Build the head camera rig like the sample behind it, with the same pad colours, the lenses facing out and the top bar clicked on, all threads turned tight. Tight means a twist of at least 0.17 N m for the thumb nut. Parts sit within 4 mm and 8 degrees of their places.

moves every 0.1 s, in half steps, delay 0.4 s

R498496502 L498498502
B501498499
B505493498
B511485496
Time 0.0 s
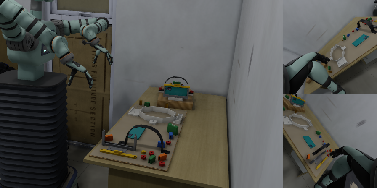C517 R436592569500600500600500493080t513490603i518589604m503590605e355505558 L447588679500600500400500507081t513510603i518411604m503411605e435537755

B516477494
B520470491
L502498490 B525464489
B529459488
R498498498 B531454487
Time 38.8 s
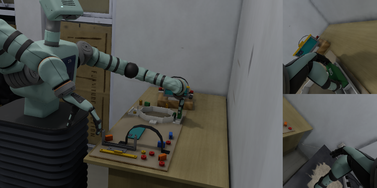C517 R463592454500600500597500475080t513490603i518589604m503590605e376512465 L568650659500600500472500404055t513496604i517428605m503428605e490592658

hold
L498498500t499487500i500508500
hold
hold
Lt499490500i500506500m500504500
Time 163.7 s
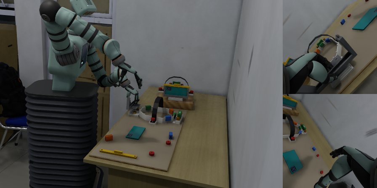C517 R492592579500600500600500500080t513490603i518589604m503590605e405512568 L495650679500600499404500527013t512474604i517449605m504448606e441635747

L496500499505498495500
L496504499
L498508500
L498512502
L498514502
L498514502t502488496m500505498
L498512502
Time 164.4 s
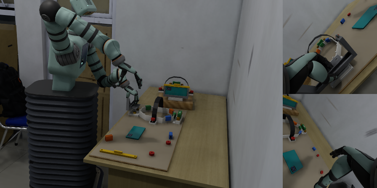C517 R492592579500600500600500500080t513490603i518589604m503590605e405512568 L495651679502600502404502526013t512474604i517449605m504448606e441636746

L498508502
L498504502
hold
hold
L498498502
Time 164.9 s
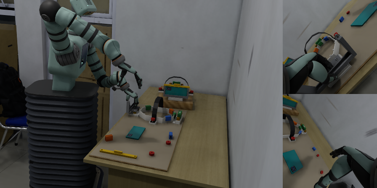C517 R492592579500600500600500500080t513490603i518589604m503590605e405512568 L495655679502600502404502526013t513474604i517449605m503448606e440636748

hold
hold
hold
Re498510488
Re492528471
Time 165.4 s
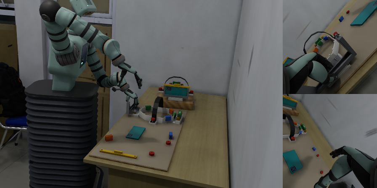C517 R492592579500600500600500500080t513490603i518589604m503590605e405512568 L495656679502600502404502526013t513474604i517449605m503448605e440636749

Re488540461 L498498500
Re488546461
Re491546465
Re493544469
Re496534476
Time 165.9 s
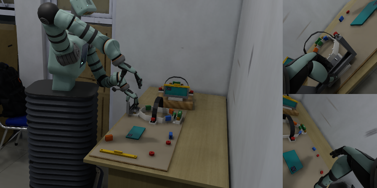C517 R492592579500600500600500500080t513490603i518589604m503590605e404515565 L495656679502600502404502526013t513474604i517449605m503448605e440635749

hold
hold
hold
R520494509t500505501i500495501m500494500 Lt501494498i500504499m500502499
R545494518500502500500t500511501i500489501m500489500 L498496502t500501500i500501500m500501500
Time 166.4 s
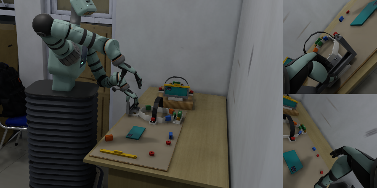C517 R492592579500600500600500501080t513490603i518589604m503590605e402526556 L495656679502600502404502526013t513475604i517449605m503448605e440636748

R568496524t500511501i500488501m500488500 Li500499500m500499500
R583498530500502498500t500512500i500489500m500488500 L498498500t500501500i500498500m500498500
R592502533t500511500i500489500m500488500e611612473 Lt500501500i500497500m500497500
R596508534500502498500i500494500m500492500e618608494 L498494502t500502500i500497500m500497500
R590528533498502498500t501514499i500492499m500495499e607590512 L499480504t500504500i500495500m500496500
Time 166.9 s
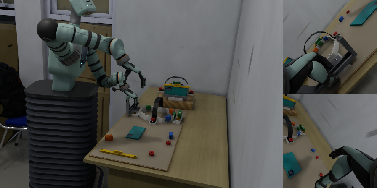C517 R497592580499600500600501500077t513494604i518583605m503584605e407530553 L495656679502600502404502526015t513475604i517448605m503448606e440636748

R579556529498502498500t500501500i500499500m500498500 L499462508500500498500t500503500m500496500
R562578523500502498500t500503500i500498500 L500444516499498496500e505498495
R547590519500502498500t501520496i500486498m500491499 L502432526499498494500e506496499
R541594516497502496500t499500500i500498500m500498500 L504420538497496492500e506496499
R541598516497502496500t500496500 L507414549497496492500
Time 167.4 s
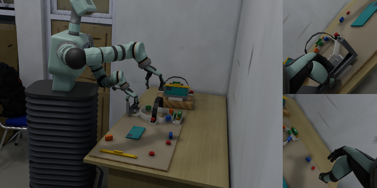C517 R522595588499600500600501498045t513511605i518569605m503569605e436557549 L495655679502600502404502526021t513478604i517444605m503444606e440636748

R543598516500502498500 L512430569499498492500i501500500
R543596514i500503500 L517452588499498492500
R539590514498502498500t500498500 L519474600499496492500
R533582515 L517490603499496492500
R528568512 L518496605499498492500e472476597
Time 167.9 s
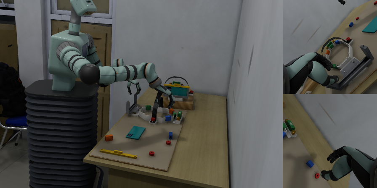C517 R538623593499600500600501496037t513516604i518564605m503565605e450575555 L497634689508600500403508524026t513480604i517442605m503441606e441635747

R524556509500502498500 L520498604499498492500e466472596
R515544504 L520498604499496492500e458470583
R507532503 L520498604499496492500e452470572
R502516500 L517498603499498492500e451470562
R498502500 L517498603497498492500e451472554
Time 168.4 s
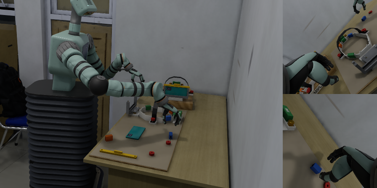C517 R547644597499600500600501495041t513513604i518566605m503566605e458590565 L502629714515599498404515522026t513480604i518442605m503441606e436632768

L519498602497496492500e456474545
L519498598499496492500e461476534
L515498589499496492500
L514498577499496492500
L512498565499496492500
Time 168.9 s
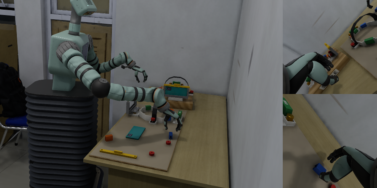C517 R550652597500600500600500494041t513513604i518566605m503566605e460594569 L509629745522597496404523519026t513480604i518442605m503441606e422624787

L508498551499498492500
L502498530
hold
hold
hold
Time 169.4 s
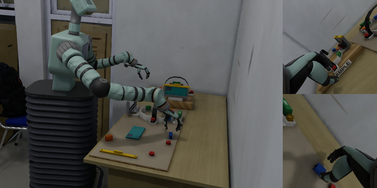C517 R550652597500600500600500494041t513513604i518566605m503566605e460594569 L513629767529596495406530516026t513480604i518442605m503441606e413618795

hold
hold
R496494501 L497498496
hold
hold
hold
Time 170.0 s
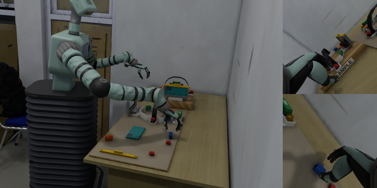C517 R550652597500600500600500494041t513513604i518566605m503566605e460594569 L514630769530595495406531516026t513480604i518442605m503441606e412617796

R498514500t500505500i500495500m500495500
R498530500
R498532500t500505500i500495500m500495500
R498526500500498498500t500504500i500495500m500495500
R498516498t500504500i500495500m500495500
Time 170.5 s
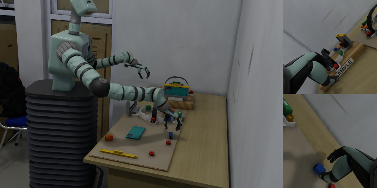C517 R550652597500600500600500494041t513513604i518566605m503566605e459594569 L514630769530595495406531516026t513480604i518442605m503441606e412617796

R498508500i500495500m500495500
Rt500504500i500495500m500495500
Rt500504500i500495500m500495500
Rt500504500i500495500m500495500
Rt500504500i500495500m500495500
